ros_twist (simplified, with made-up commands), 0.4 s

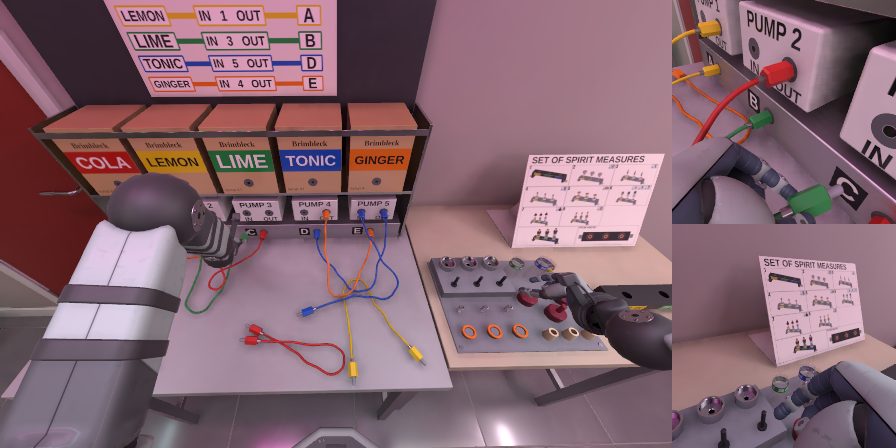R 410 -410 191, 52 37 -77, 57 -82 0, 17, tips 13 19 105, 12 60 105, 6 36 62, -8 34 56. L 637 295 69, 65 -36 -67, -27 -93 24, 5, tips 14 -27 104, 13 -53 105, 6 -37 53, -8 -35 47. Base. Head 0 45. Camera 135 -2 648, 71 0 -71, 0 -100 0

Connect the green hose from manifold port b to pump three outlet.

right_twist: {linear: {x: 0.000, y: 0.000, z: 0.000}, angular: {x: 0.00, y: 0.00, z: 0.00}}
right_gripper: {position: 0.016}
right_thumb: {thumb_x: 0.000, thumb_y: 0.000, thumb_z: 0.000}
right_index: {index_x: 0.000, index_y: 0.000, index_z: 0.000}
right_middle: {middle_x: 0.000, middle_y: 0.000, middle_z: 0.000}
right_ring: {ring_x: 0.000, ring_y: 0.000, ring_z: 0.000}
left_twist: {linear: {x: -0.008, y: -0.012, z: 0.021}, angular: {x: -0.04, y: 0.02, z: 0.04}}
left_gripper: {position: 0.000}
left_thumb: {thumb_x: 0.000, thumb_y: 0.000, thumb_z: 0.000}
left_index: {index_x: 0.000, index_y: 0.000, index_z: 0.000}
left_middle: {middle_x: 0.000, middle_y: 0.000, middle_z: 0.000}
left_ring: {ring_x: 0.000, ring_y: 0.000, ring_z: 0.000}
cmd_vel: {linear: {x: 0.000, y: 0.000}, angular: {z: 0.000}}
head: {pan: 0.00, tilt: 0.00}
